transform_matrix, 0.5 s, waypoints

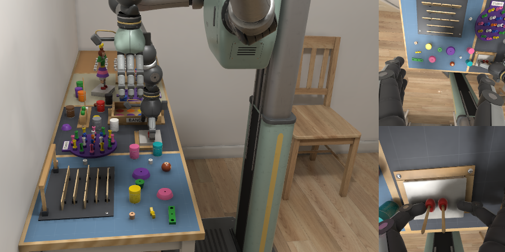R 326 -18 24, 0 0 -100, 1 -100 0, 49, tips 0 -34 129, 23 102 129, 0 32 131, -23 103 129. L 403 272 338, 0 0 -100, 0 -100 0, 126, tips 0 76 145, 23 -74 147, 0 -74 147, -23 -74 147. Base. Camera 421 1310 723, -16 -88 -44, -99 15 5
right matrix: 1.000 0.006 0.000 0.326 0.006 -1.000 -0.002 -0.018 0.000 0.002 -1.000 0.024; gripper: 0.049; thumb: 0.000 -0.034 0.129; index: 0.023 0.102 0.129; middle: 0.000 0.032 0.131; ring: -0.023 0.103 0.129
left matrix: 1.000 0.001 -0.002 0.403 0.001 -1.000 -0.002 0.272 -0.002 0.002 -1.000 0.338; gripper: 0.126; thumb: 0.000 0.076 0.145; index: 0.023 -0.074 0.147; middle: 0.000 -0.074 0.147; ring: -0.023 -0.074 0.147
base: 0.000 0.000 0.000

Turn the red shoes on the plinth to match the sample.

right matrix: 1.000 0.004 0.000 0.329 0.004 -1.000 -0.002 -0.018 0.000 0.002 -1.000 0.024; gripper: 0.048; thumb: 0.000 -0.033 0.129
